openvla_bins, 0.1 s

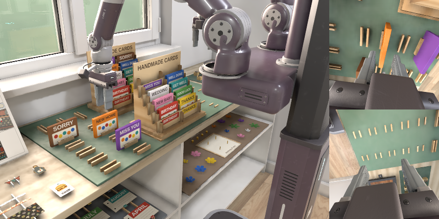R 173 -293 1292, -1 91 42, -76 -28 58, 70. L -215 -20 1012, -3 92 39, 76 27 -59, 36. Base. Camera 1289, 1 -91 -42

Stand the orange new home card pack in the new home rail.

128 128 128 128 128 128 190 128 131 129 128 128 128 97 128 128 128
